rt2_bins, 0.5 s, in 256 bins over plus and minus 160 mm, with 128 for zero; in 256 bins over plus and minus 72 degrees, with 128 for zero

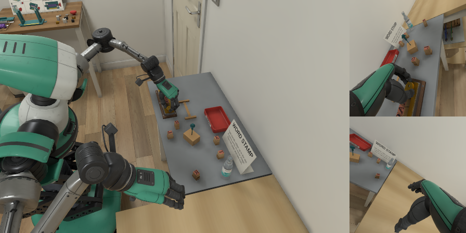R 491 -358 226, 0 0 -100, 100 0 0, 96, tips 15 -12 123, 21 106 124, 4 106 125, -13 107 122, -28 104 102. L 557 151 43, -2 1 -100, -78 63 2, 18, tips 16 -31 124, 24 -63 125, 6 -65 125, -9 -40 58, -21 -40 53. Camera 520 -605 765, 6 69 -72, 99 -10 -1

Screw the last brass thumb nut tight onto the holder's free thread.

0 128 128 128 128 128 128 0 128 128 128 128 128 128 128 128 128 128 128 128 128 128 128 128 128 127 129 127 198 194 128 135 130 129 124 129 128 123 129 128 128 129 128 128 128
